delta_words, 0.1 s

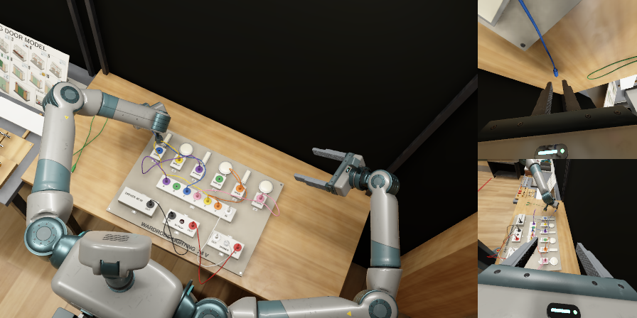R 362 1365 628, -66 59 46, 57 0 82, 100. L -221 1699 989, -39 71 59, -83 0 -56, 26. Base. Camera 1751, 10 90 42, 99 -11 0

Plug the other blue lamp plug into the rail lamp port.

R right 0 L right 1 down 29 away 1 tipaway 0 B500500500
